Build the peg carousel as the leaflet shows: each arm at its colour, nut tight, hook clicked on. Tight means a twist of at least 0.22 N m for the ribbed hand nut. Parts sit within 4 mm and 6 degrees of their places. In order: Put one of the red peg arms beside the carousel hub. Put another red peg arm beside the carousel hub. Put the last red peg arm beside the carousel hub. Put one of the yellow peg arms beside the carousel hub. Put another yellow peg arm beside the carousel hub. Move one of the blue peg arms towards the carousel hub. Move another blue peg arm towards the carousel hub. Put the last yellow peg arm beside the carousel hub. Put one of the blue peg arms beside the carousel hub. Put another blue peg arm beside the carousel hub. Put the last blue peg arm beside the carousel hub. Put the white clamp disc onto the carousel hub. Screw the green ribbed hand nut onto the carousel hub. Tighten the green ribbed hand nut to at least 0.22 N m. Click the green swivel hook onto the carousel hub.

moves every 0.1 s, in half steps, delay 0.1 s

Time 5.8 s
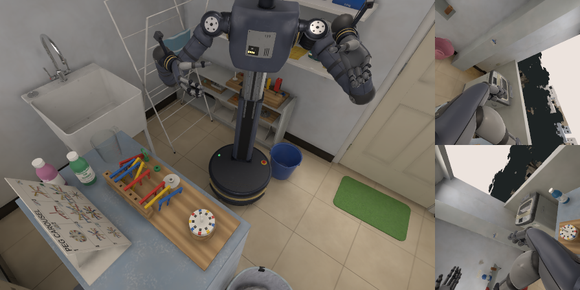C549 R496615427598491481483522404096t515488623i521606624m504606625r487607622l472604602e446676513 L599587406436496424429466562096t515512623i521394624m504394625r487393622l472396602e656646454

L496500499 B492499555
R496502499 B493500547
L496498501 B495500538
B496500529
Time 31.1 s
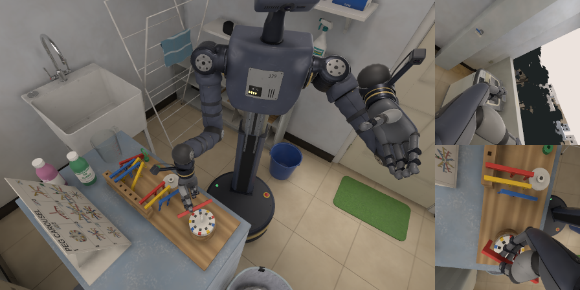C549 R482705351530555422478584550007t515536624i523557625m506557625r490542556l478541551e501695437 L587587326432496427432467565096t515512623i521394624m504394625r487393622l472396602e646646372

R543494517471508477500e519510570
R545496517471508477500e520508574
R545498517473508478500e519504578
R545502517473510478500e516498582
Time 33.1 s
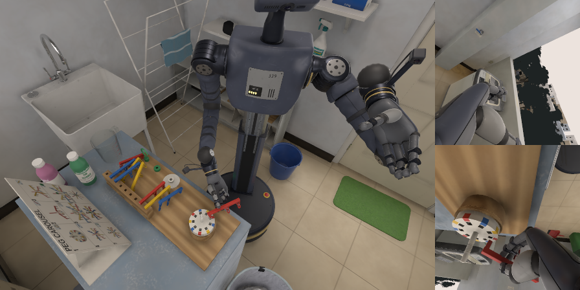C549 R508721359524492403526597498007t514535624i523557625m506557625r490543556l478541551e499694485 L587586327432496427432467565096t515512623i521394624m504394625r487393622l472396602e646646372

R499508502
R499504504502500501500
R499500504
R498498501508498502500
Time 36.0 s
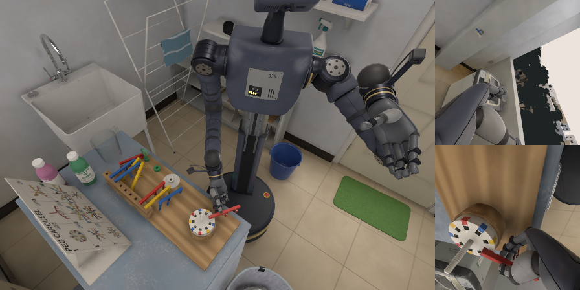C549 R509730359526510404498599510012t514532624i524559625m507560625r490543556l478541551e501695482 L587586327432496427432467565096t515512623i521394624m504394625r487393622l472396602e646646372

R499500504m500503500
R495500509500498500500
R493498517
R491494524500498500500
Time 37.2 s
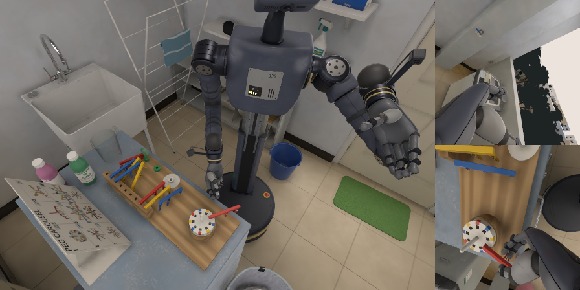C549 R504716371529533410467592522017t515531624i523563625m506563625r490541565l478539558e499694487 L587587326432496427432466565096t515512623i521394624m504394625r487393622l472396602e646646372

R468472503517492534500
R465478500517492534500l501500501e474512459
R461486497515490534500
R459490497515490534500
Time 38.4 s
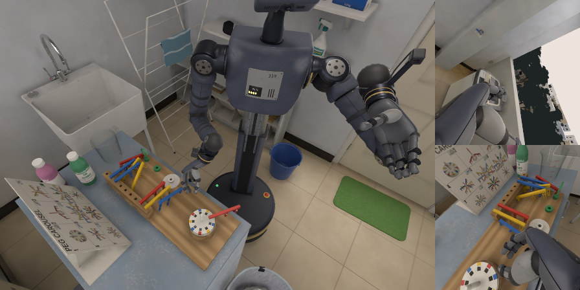C549 R480711372505574433413535533017t515531624i523562625m506563625r490541566l479539559e481697467 L587586326432496427432467565096t515512623i521394624m504394625r487393622l472396602e646646372

R461496497515490534500e485498487
R459496499516492532500e498500491
R442496498516502523500e512502489
R421496500517512513500e504502480
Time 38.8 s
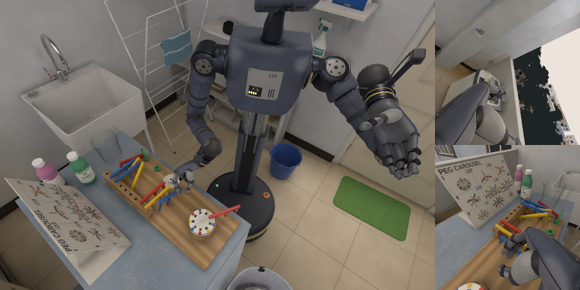C549 R470710372490582443405509531017t515531624i523562625m506563625r490541566l479539559e478697464 L587586327432496427432467565096t515512623i521394624m504394625r487393622l472396602e646646372

R406500502518522503500e487498471
R395504505518526497500e475494464
R390508506516528494500e488496461
R396516508516528494500e499500460
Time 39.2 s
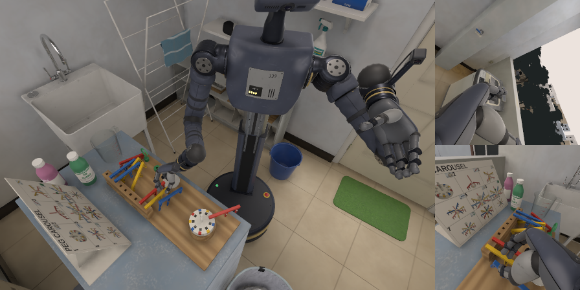C549 R449711373481588457411503546017t515531624i523562625m506563625r490541566l479539559e476697458 L587586326432496427432466565096t515512623i521394624m504394625r487393622l472396602e646646372

R421532508514524496500
R446546505511520499500
R470540502506512500500
R489526501
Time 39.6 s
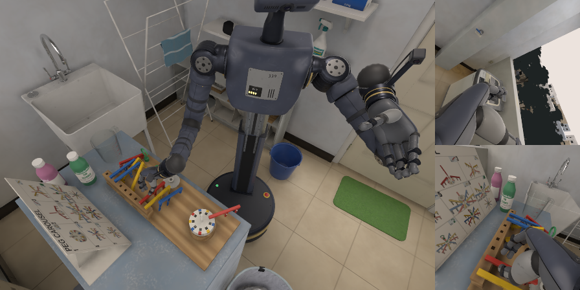C549 R433718375477592469420501560017t515531624i523562625m506563625r490541566l479539559e475696452 L587586326432496427432467565096t515512623i521394624m504394625r487393622l472396602e646646372

R499512502
hold
hold
hold
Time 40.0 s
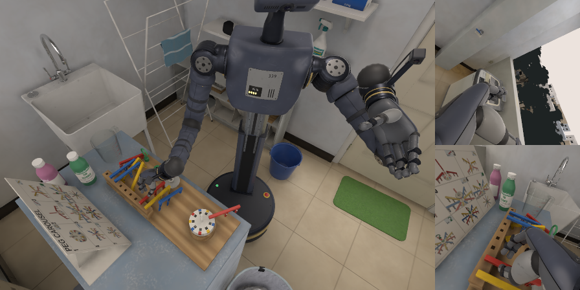C549 R432721375477592469421501561017t515531624i523562625m506563625r490541566l479539559e476696452 L587586327432496427432467565096t515512623i521394624m504394625r487393622l472396602e646646372

R500512500499500502500
R499526502498502501500
R499530502
R500526500
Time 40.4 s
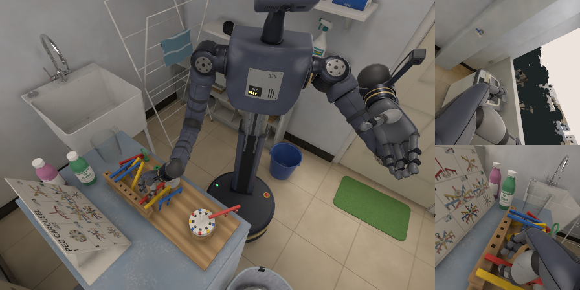C549 R432724375476592469421501561017t515531624i523562625m506563625r490541566l479539559e476697452 L587586326432496427432467565096t515512623i521394624m504394625r487393622l472396602e646646372

R500520500
R500518500
hold
hold
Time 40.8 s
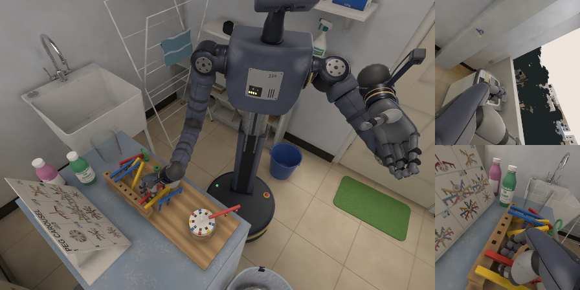C549 R432729375476592469421501561017t515531624i523562625m506563625r490541566l479539559e477697453 L587586326432496427432467565096t515512623i521394624m504394625r487393622l472396602e646646372

hold
R502500501t500505500i500495500m500495500
R502500501499500502500
Rt500505500i500495500m500495500
Rt500501500i500498500m500499500
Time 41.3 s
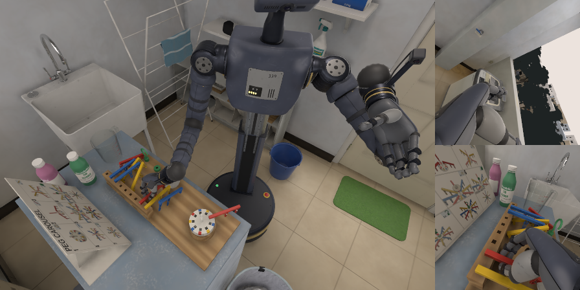C549 R433729375476592468421500561010t515534625i524559626m506559626r490541566l479539559e478697453 L587586327432496427432467565096t515512623i521394624m504394625r487393622l472396602e646646372

Rt501509497i499496498m500496498l500500499
Rt502518494i499492497m500492496r500500497l500500497
R499494498503500497500t502523491i498489496m499490495
R499486498508500494500m499490495r500500497l501500497
R500472500t502522491i498488496m499489495r500500497
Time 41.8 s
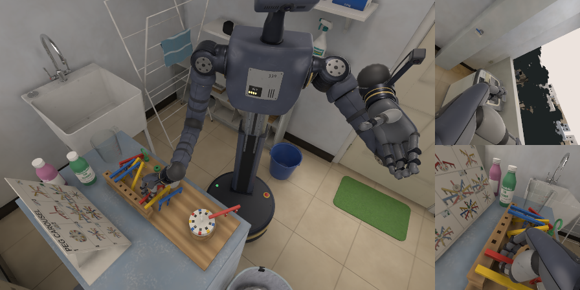C549 R433728375476592469421500561007t515536624i524558625m507558625r490541563l479539557e478697453 L587586327432496427432467565096t515512623i521394624m504394625r487393622l472396602e646646372

R502458501503498497500l500500498e486494490
R504438499501494498500r500500497l500500498e480494490
R511426497502490499500e481494488
R523442494502478499500r500501497l500501498e487496496
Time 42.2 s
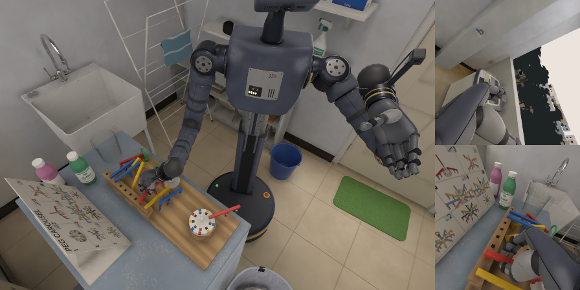C549 R433719375479594471420501560007t515536624i524558626m506558625r491540560l479540554e475696450 L587586326432496427432467565096t515512623i521394624m504394625r487393622l472396602e646646372

R531466488504468499500e503502505
R535484485506464502500e516506511
R540492484505464505500r499501498l500501499
R540496484504464507500
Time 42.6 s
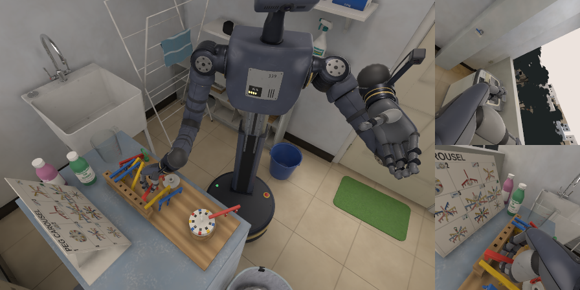C549 R439710373485595471409499542007t515536624i524558626m506558625r491541557l479541552e475696450 L587586326432496427432467565096t515512623i521394624m504394625r487393622l472396602e646646372

R539498486505464510500
R539502488505464512500
R537502486502464513500
R537504486503464511500
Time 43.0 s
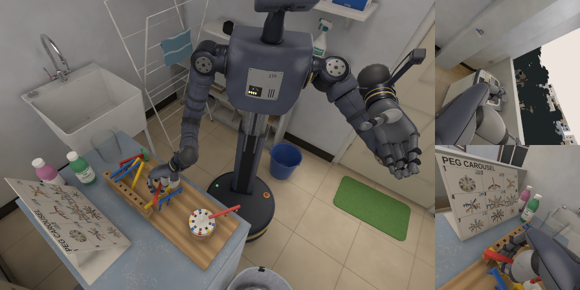C549 R448710370486595471402491516007t515536624i524558626m506558625r490542556l478541552e474696455 L587586326432496427432467565096t515512623i521394624m504394625r487393622l472396602e646646372

R539506486504464509500
R537506486503464505500e479494517
R535506487504464499500e475492514
R531506488507464496500e475492507
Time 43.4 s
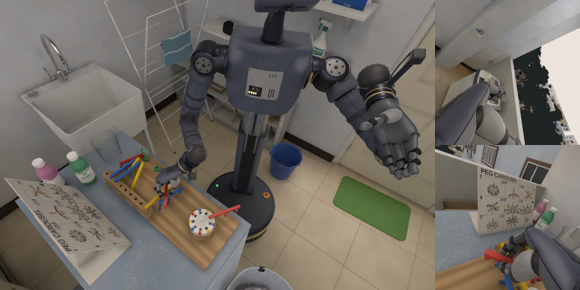C549 R456711366488594470402484489007t515536624i524558626m506558625r490542556l478541552e470695459 L587586326432496427432466565096t515512623i521394624m504394625r487393622l472396602e646646372

R531506488510466495500e479492502
R529506485510466493500
R529506485513466491500
R527508487513466489500
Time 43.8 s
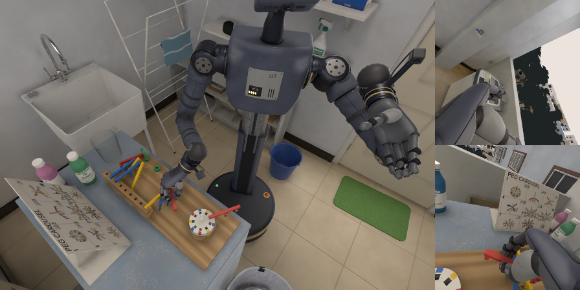C549 R463713364499597474408489464007t515536624i524558626m506558625r490542556l478541552e465694459 L587586327432496427432467565096t515512623i521394624m504394625r487393622l472396602e646646372

R527508487513466489500
R527510487515468490500
R527512487517468490500
R527512485517468490500
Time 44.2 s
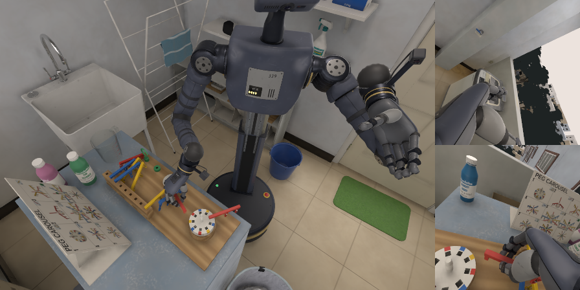C549 R470715361511598486419501441007t515536624i524558626m506558625r490542556l478541552e462692456 L587586327432496427432467565096t515512623i521394624m504394625r487393622l472396602e646646372

R525512486517470490500
R522514490514474494500
R515516492512480495500
R507510496
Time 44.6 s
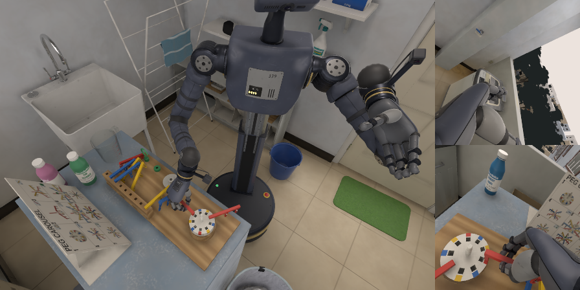C549 R476718359518598503436514425007t515536624i524558626m506558625r490542556l478541552e459690450 L587587326432496427432466565096t515512623i521394624m504394625r487393622l472396602e646646372

R502502499
hold
hold
R499508502499502496500t503521492i497488495r500501500l500501499
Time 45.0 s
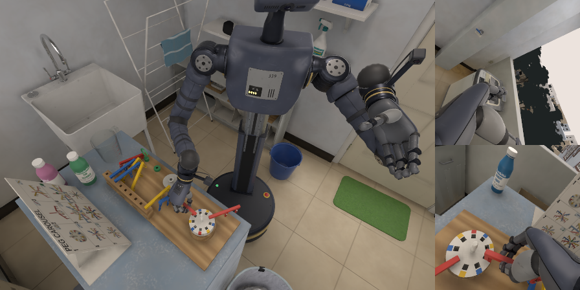C549 R476719358519598505438516424007t515536624i524558626m506558625r490542556l478541552e459690449 L587586326432496427432467565096t515512623i521394624m504394625r487393622l472396602e646646372

R499514502498504493500
R498514499
R499508498
R497502495e492496498
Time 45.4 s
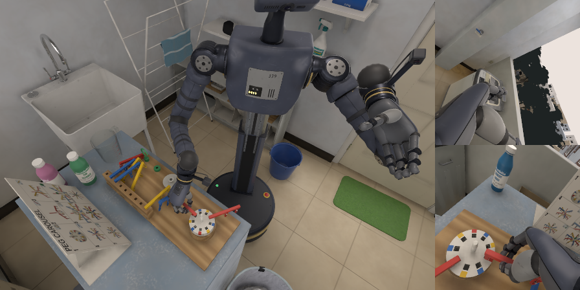C549 R476721358522597504437518424007t515536624i523557625m506558625r490543556l478542551e460691451 L587586326432496427432467565096t515512623i521394624m504394625r487393622l472396602e646646372

R498500493498500499500
R501498496493498504500
R505500504485496508500
R504504509476496505500
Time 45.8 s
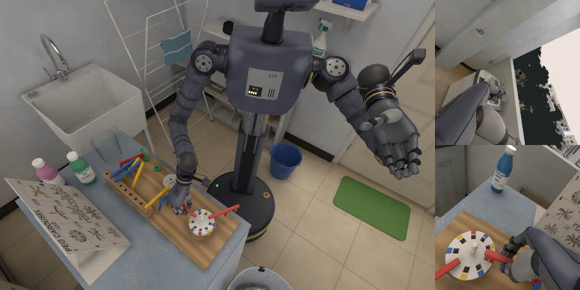C549 R476722357521598502437515424007t515536624i523557625m506558625r490543556l478542551e459690451 L587587326432496427432466565096t515512623i521394624m504394625r487393622l472396602e646646372

R500508515468496495500
R496512515468498487500
R492514514474500480500
R495512509485500485500
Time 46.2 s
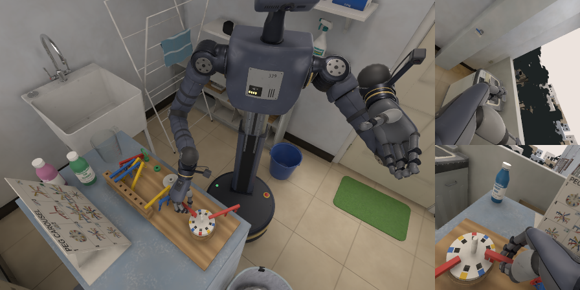C549 R476723359523596483439501421007t515536624i523557625m506558625r490543556l478542551e458690464 L587586327432496427432467565096t515512623i521394624m504394625r487393622l472396602e646646372

R499510504
hold
R502502501
hold
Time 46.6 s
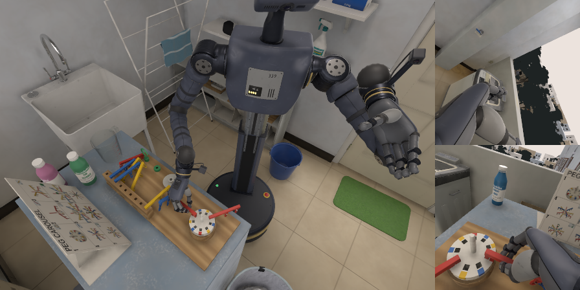C549 R476725360529593477439499421007t515536624i523558625m506557625r490543556l478542551e457689469 L587586326432496427432467565096t515512623i521394624m504394625r487393622l472396602e646646372

R500500500
hold
R500506500
R500514500500498500500
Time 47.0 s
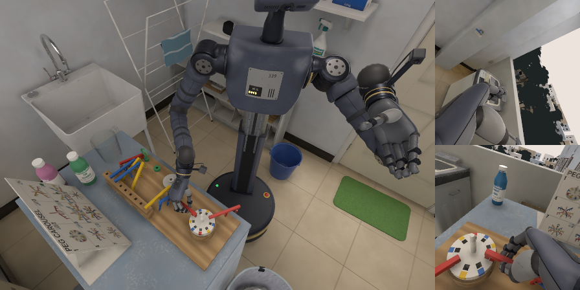C549 R476725360529593477439499421007t515536624i523558625m506557625r490543556l478542551e458690469 L587586327432496427432467565096t515512623i521394624m504394625r487393622l472396602e646646372

R500518500
R500516500499498502500
R500508500
hold
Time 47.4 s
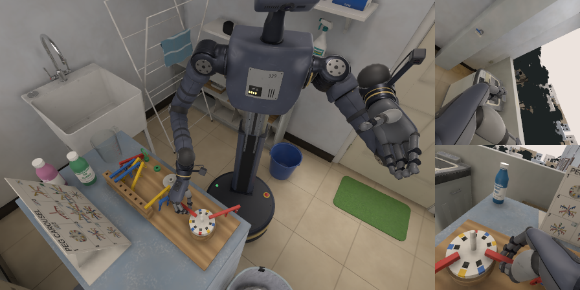C549 R476728360529593477440499420007t515536624i523558625m506557625r490543556l478542551e458690470 L587586326432496427432467565096t515512623i521394624m504394625r487393622l472396602e646646372

hold
Rt501511497i499494498m500495498
R500500500501500498500t499500500i500499500m500499500
Rt500499500i500502500m500501500
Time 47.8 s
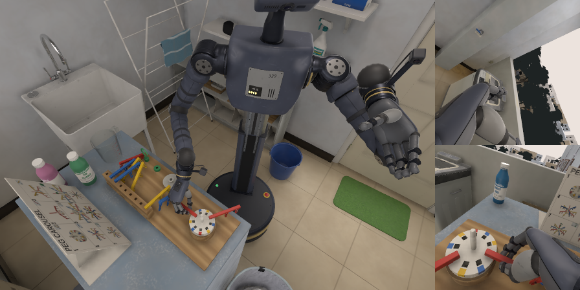C549 R476729360529593477440499420008t515535625i523558625m507558625r490543556l478542551e458690470 L587586327432496427432467565096t515512623i521394624m504394625r487393622l472396602e646646372

R500500500t500498500i500503500m500503500
R500498500498500499500t500497500i500504500m500504500
R500492500
R498474501m500502500r500499502l500499501
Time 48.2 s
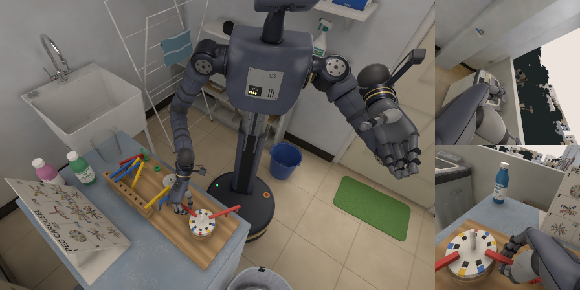C549 R476728360530593477440499420013t515533625i523561626m507561625r490543556l478542551e458690470 L587586326432496427432467565096t515512623i521394624m504394625r487393622l472396602e646646372

R494460507500504500500r500499504l501497503
R479464523500516506500l501497504
R464478540499528510500r500499506l501499505e515502534
R455486547501534513500l500500503e522504540
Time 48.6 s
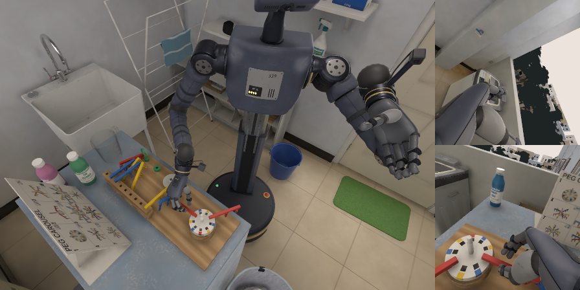C549 R473721363525593474434497425017t515531625i523562626m507563626r490542560l479539554e458689474 L587587326432496427432467565096t515512623i521394624m504394625r487393622l472396602e646646372

R455490547501536513500r500499505l500500502e527504537
R453494547501536513500r500500502l500500502
R453496547503536511500r500500502
R451496548504536509500l500500502
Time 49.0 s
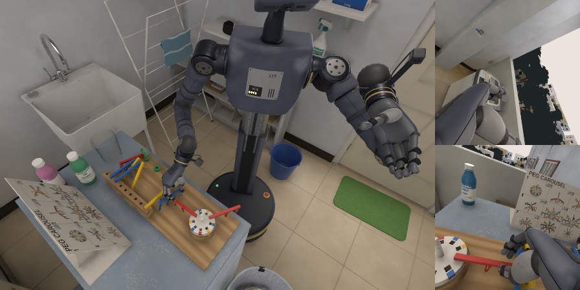C549 R464719372512595470419491442017t515531625i523562626m507563626r490540565l478539557e463690480 L587586327432496427432467565096t515512623i521394624m504394625r487393622l472396602e646646372

R450498550502536509500
R450498550502536509500l501500501
R448498552502536507500e520500518
R445498553503536503500e514498516
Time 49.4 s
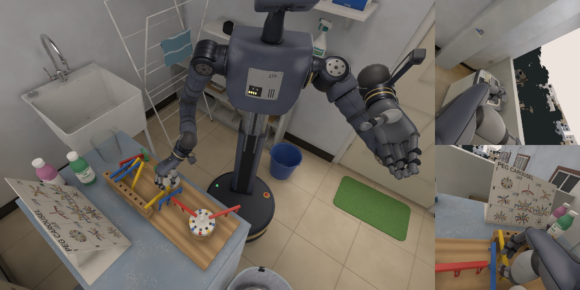C549 R452719383498595470407487465017t515531625i523562626m507563626r490541566l478539559e469690486 L587586326432496427432467565096t515512623i521394624m504394625r487393622l472396602e646646372

R443498552503536503500e515498515
R443500552502536501500e516498515
R443500554499538498500e515498515
R440500556497536495500
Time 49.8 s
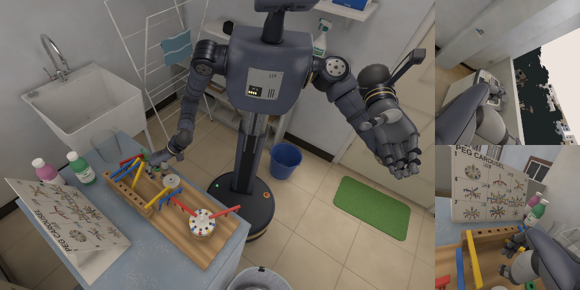C549 R440718394488596473402485490017t515531625i523562626m507563626r490541566l479539559e472690490 L587586326432496427432467565096t515512623i521394624m504394625r487393622l472396602e646646372

R440500558496536493500
R440502558495536490500
R440504558493534490500
R438504557491532489500e504494514
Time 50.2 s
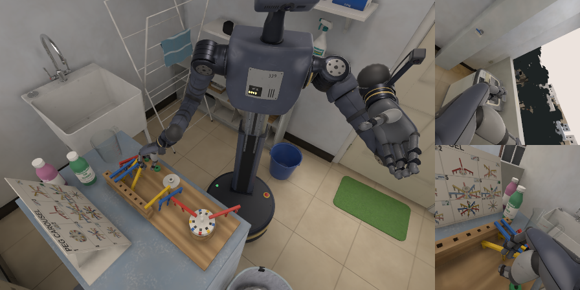C549 R425719408487595473402493521017t515531625i523562626m507563626r490541566l479539559e476689494 L587586327432496427432467565096t515512623i521394624m504394625r487393622l472396602e646646372

R440504558489532488500e502494513
R440506558487532488500e505496510
R440508556487530488500e507498506
R442510556485530487500e505498505
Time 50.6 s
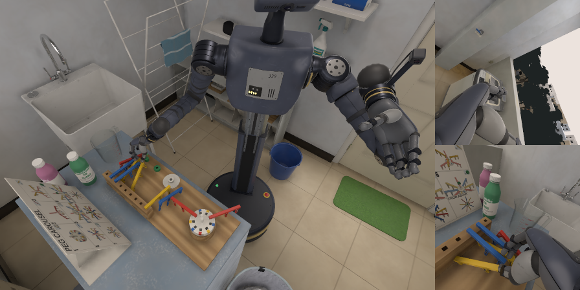C549 R414720419489594468409503541017t515531625i523562626m507563626r490541566l479539559e477688496 L587586327432496427432467565096t515512623i521394624m504394625r487393622l472396602e646646372

R445516553485528487500e503500503
R456528544486522490500e506500502
R468534530491516493500
R485524516497508497500
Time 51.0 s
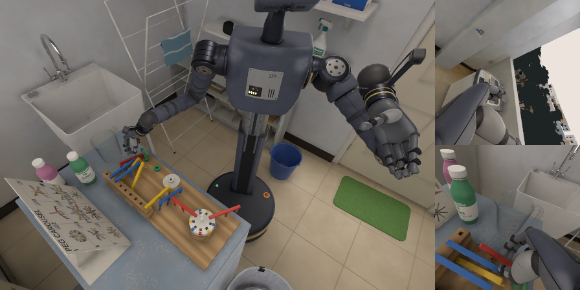C549 R403723429490591460419516557017t515531625i523562626m507563626r490541566l479539559e478688497 L587586327432496427432467565096t515512623i521394624m504394625r487393622l472396602e646646372

hold
hold
hold
R501512498500502500500
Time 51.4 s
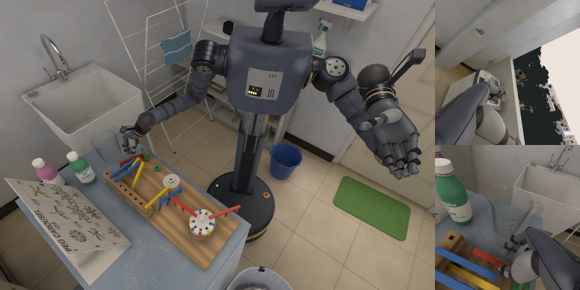C549 R401726431490591459422519559017t515531625i523562626m507563626r490541566l479539559e479688497 L587586326432496427432467565096t515512623i521394624m504394625r487393622l472396602e646646372

R501524498
R502526499
R502522501
hold
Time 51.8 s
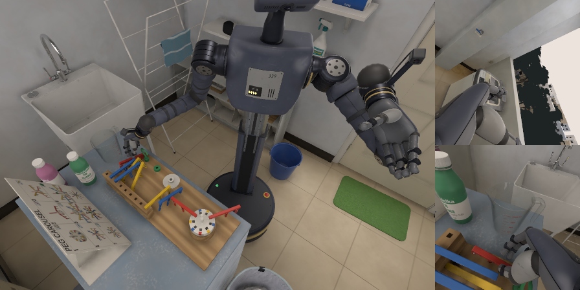C549 R401730431490591459422519560017t515531625i523562626m507563626r490541566l479539559e480689496 L587586327432496427432467565096t515512623i521394624m504394625r487393622l472396602e646646372

hold
R500500500
hold
hold
R498500501
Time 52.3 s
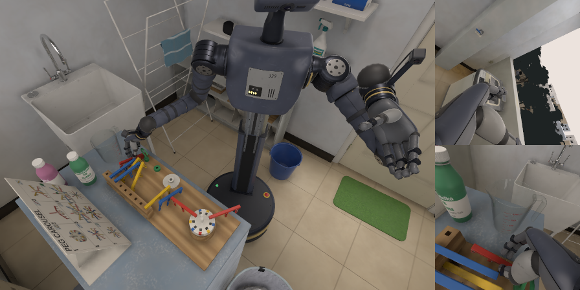C549 R401732431490591459422519560017t515531625i523562626m507563626r490541566l479539559e480689496 L587586327432496427432467565096t515512623i521394624m504394625r487393622l472396602e646646372

R495502505
R493504504
R493506502
R497508497
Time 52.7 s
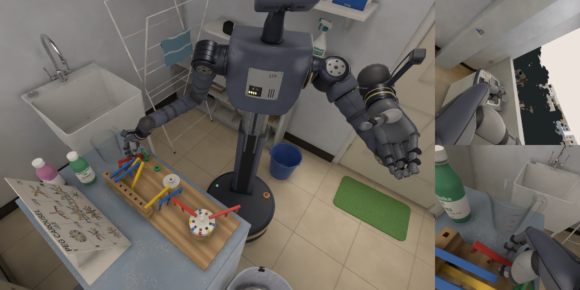C549 R400733432490591459422519560017t515531625i523562626m507563626r490541566l479539559e480689496 L587586327432496427432467565096t515512623i521394624m504394625r487393622l472396602e646646372

R500510494
R502508494
hold
hold
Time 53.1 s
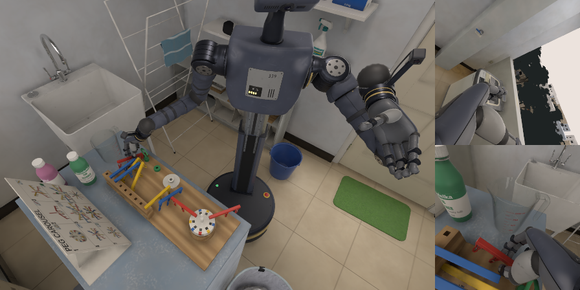C549 R400734431490591459422519560017t515531625i523562626m507563626r490541566l479539559e480689495 L587586326432496427432467565096t515512623i521394624m504394625r487393622l472396602e646646372

hold
R499500502499502502500t500506500i501494500m500494500
hold
Rt500506500i500493500m500494500
Rt500503499i499498499m500498499
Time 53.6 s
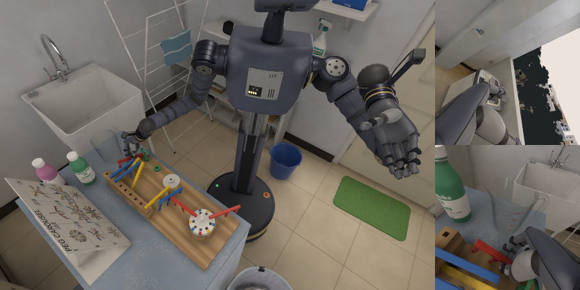C549 R400734431489590459422518561010t515534625i524558626m507558626r490541566l479539559e480689495 L587586327432496427432467565096t515512623i521394624m504394625r487393622l472396602e646646372

R500500500498500501500t501512496i499495498m499495497r500500498l500500499
Rt502521492i498491496m499492495r500500497l500500497
R500496500500500500500t503525490i498488496m499489495
R500492500502500499500i498488495r500500497l501500497
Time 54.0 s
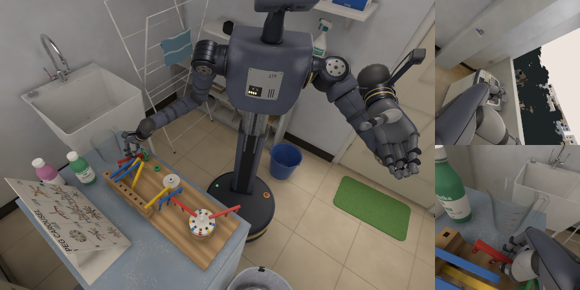C549 R400734431488590458422518560007t515536625i524558626m506558625r490541564l479539557e481690495 L587586327432496427432467565096t515512623i521394624m504394625r487393622l472396602e646646372

R498490501t503523491m499489495r500500497
R495490505i497488495r500500497l501501498
R494492507r500500497l500500498
R494490507e489492509
